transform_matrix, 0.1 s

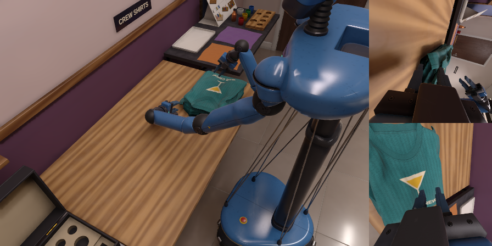R 505 -225 206, 53 7 -85, 84 8 53, 26. L 643 17 66, -1 -93 -37, -1 -37 93, 36. Base. Camera -109 1000 1144, 41 -58 -70, -83 -55 -3
right matrix: -0.102 0.843 0.528 0.505 0.995 0.077 0.069 -0.225 0.017 0.533 -0.846 0.206; gripper: 0.026
left matrix: 1.000 -0.010 -0.014 0.643 -0.016 -0.373 -0.928 0.017 0.004 0.928 -0.373 0.066; gripper: 0.036
base: 0.000 0.000 0.000

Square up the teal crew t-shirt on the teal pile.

left matrix: 1.000 -0.009 -0.013 0.644 -0.015 -0.374 -0.927 0.010 0.004 0.927 -0.374 0.058
base: 0.000 0.000 -0.001
